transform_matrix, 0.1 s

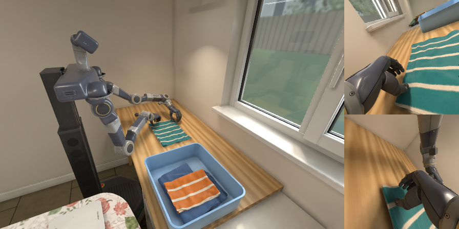R 463 133 832, 21 22 -95, 64 71 31, 36, tips 15 21 125, 21 72 125, 4 72 125, -13 73 121, -27 75 109. L 645 96 832, -7 -38 -92, -44 84 -31, 37, tips 15 -21 124, 21 -72 125, 4 -73 125, -13 -72 122, -28 -75 109. Base. Camera 101 -1023 1542, 37 81 -46, 91 -42 0
right matrix: -0.740 0.639 0.210 0.463 0.672 0.705 0.224 0.133 -0.005 0.307 -0.952 0.832; gripper: 0.036; thumb: 0.015 0.021 0.125; index: 0.021 0.072 0.125; middle: 0.004 0.072 0.125; ring: -0.013 0.073 0.121; little: -0.027 0.075 0.109
left matrix: -0.893 -0.445 -0.073 0.645 -0.388 0.841 -0.376 0.096 0.229 -0.307 -0.924 0.832; gripper: 0.037; thumb: 0.015 -0.021 0.124; index: 0.021 -0.072 0.125; middle: 0.004 -0.073 0.125; ring: -0.013 -0.072 0.122; little: -0.028 -0.075 0.109
base: 0.000 0.000 0.000

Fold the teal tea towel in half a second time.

right matrix: -0.740 0.639 0.210 0.462 0.672 0.705 0.224 0.133 -0.005 0.307 -0.952 0.827; thumb: 0.015 0.021 0.124; index: 0.021 0.073 0.125
left matrix: -0.893 -0.445 -0.073 0.646 -0.388 0.841 -0.376 0.096 0.229 -0.308 -0.924 0.828; index: 0.020 -0.073 0.125; ring: -0.012 -0.072 0.122
